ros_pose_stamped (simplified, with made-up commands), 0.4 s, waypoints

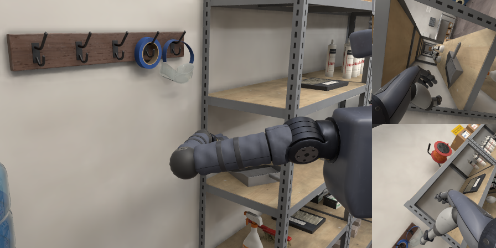R 336 -97 742, 30 95 9, 93 -31 17, 96, tips 15 -12 123, 21 106 124, 4 106 125, -13 107 122, -28 104 102. L 589 358 196, 66 -1 -75, -35 88 -32, 33, tips 15 -23 124, 21 -71 126, 4 -71 126, -13 -71 121, -28 -73 110. Camera -882 602 730, 96 -6 -26, -6 -100 1
right_pose: {position: {x: 0.3358, y: -0.0968, z: 0.7417}, orientation: {x: -0.508, y: -0.446, z: -0.631, w: 0.381}}
right_gripper: {position: 0.0960}
right_thumb: {thumb_x: 0.0149, thumb_y: -0.0120, thumb_z: 0.1231}
right_index: {index_x: 0.0211, index_y: 0.1056, index_z: 0.1242}
right_middle: {middle_x: 0.0039, middle_y: 0.1063, middle_z: 0.1253}
right_ring: {ring_x: -0.0126, ring_y: 0.1067, ring_z: 0.1216}
right_little: {little_x: -0.0282, little_y: 0.1043, little_z: 0.1022}
left_pose: {position: {x: 0.5887, y: 0.3577, z: 0.1958}, orientation: {x: -0.225, y: 0.909, z: -0.091, w: 0.339}}
left_gripper: {position: 0.0326}
left_thumb: {thumb_x: 0.0148, thumb_y: -0.0232, thumb_z: 0.1243}
left_index: {index_x: 0.0208, index_y: -0.0706, index_z: 0.1256}
left_middle: {middle_x: 0.0035, middle_y: -0.0708, middle_z: 0.1256}
left_ring: {ring_x: -0.0129, ring_y: -0.0708, ring_z: 0.1213}
left_little: {little_x: -0.0276, little_y: -0.0732, little_z: 0.1096}

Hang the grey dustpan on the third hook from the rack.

right_pose: {position: {x: 0.3360, y: -0.0977, z: 0.7416}, orientation: {x: -0.508, y: -0.445, z: -0.631, w: 0.382}}
left_pose: {position: {x: 0.6719, y: 0.2539, z: 0.1047}, orientation: {x: -0.165, y: 0.959, z: -0.009, w: 0.229}}
left_gripper: {position: 0.0321}
left_thumb: {thumb_x: 0.0151, thumb_y: -0.0233, thumb_z: 0.1243}
left_index: {index_x: 0.0207, index_y: -0.0703, index_z: 0.1256}
left_middle: {middle_x: 0.0036, middle_y: -0.0702, middle_z: 0.1256}
left_ring: {ring_x: -0.0129, ring_y: -0.0709, ring_z: 0.1213}
left_little: {little_x: -0.0276, little_y: -0.0728, little_z: 0.1096}
